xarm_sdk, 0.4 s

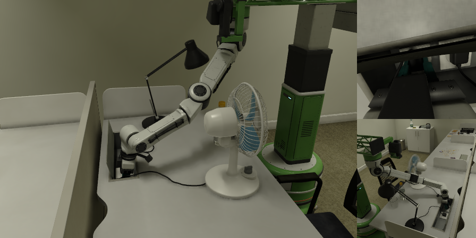R 897 298 684, 19 0 -98, -1 -100 0, 35. Camera 856 1382 1473, -16 -89 -42, -98 19 -2
arm.set_servo_cartesian([896.9, 298.1, 683.7, -179.8, -11.1, -0.4])
arm.set_gripper_position(315)

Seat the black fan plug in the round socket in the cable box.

arm.set_servo_cartesian([894.2, 296.8, 664.0, -179.2, -11.1, -1.0])
arm.set_gripper_position(0)
